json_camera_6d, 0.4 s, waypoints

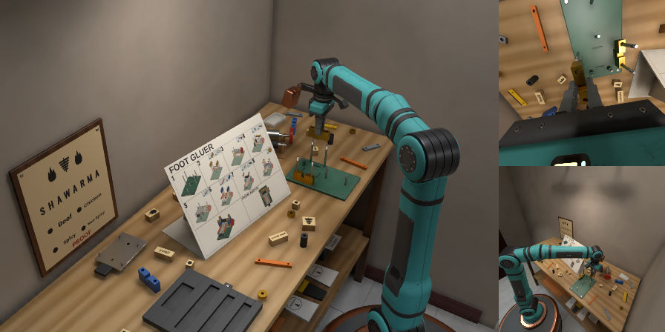R 247 -127 1815, -2 82 57, -51 49 -71, 18. Base. Camera 1110, 2 -81 -58
{"arm": {"position": [0.247, -0.127, 1.815], "rotation": [0.863, 0.303, -0.405, -0.505, 0.485, -0.713], "gripper": 0.018}, "base": [0.000, 0.000, 0.000]}

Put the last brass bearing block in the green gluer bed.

{"arm": {"position": [0.247, -0.123, 1.823], "rotation": [0.854, 0.315, -0.415, -0.521, 0.485, -0.703], "gripper": 0.008}, "base": [0.000, 0.000, 0.000]}
